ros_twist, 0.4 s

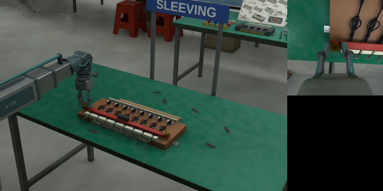R 573 325 70, 0 0 -100, 64 -77 0, 38. Base. Camera 186 -1218 903, 37 81 -45, 91 -41 1

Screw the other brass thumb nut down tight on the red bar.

twist: {linear: {x: 0.000, y: 0.000, z: 0.000}, angular: {x: 0.00, y: 0.00, z: 2.22}}
gripper: {position: 0.038}
cmd_vel: {linear: {x: 0.000, y: 0.000}, angular: {z: 0.000}}
